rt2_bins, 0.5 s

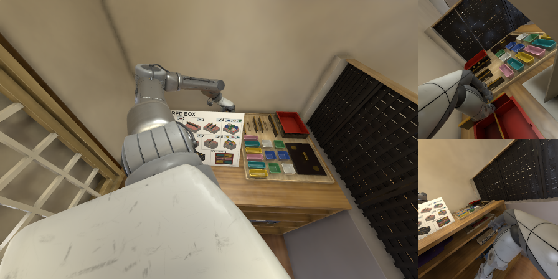R 138 -165 56, 0 85 -52, 99 8 14, 104, tips 9 -10 133, 25 112 135, 6 113 135, -11 113 131. L 498 659 107, 5 -2 -100, -88 47 -6, 0, tips 17 -42 134, 26 -58 135, 6 -57 135, -11 -46 60. Base. Head 64 48. Camera 85 74 695, 29 60 -75, 90 -43 0

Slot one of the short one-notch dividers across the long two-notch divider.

0 127 128 128 128 128 128 0 128 128 128 128 128 128 128 128 128 128 128 128 88 143 117 127 127 128 255 127 128 128 128 128 128 128 128 128 128 128 128 128 128 128 128 128
